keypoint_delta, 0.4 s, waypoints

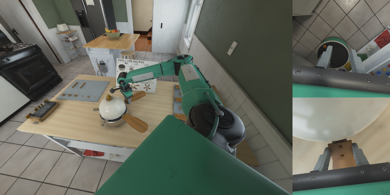R -148 573 536, 1 100 0, -62 0 79, 51. L -520 378 -355, 0 100 0, -45 0 89, 42. Base. Head -47 45. Camera 676, 0 71 71, 100 0 0

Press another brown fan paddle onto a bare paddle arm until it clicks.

R500496501494500505506500490 L500499500501501501501501501 B500500500
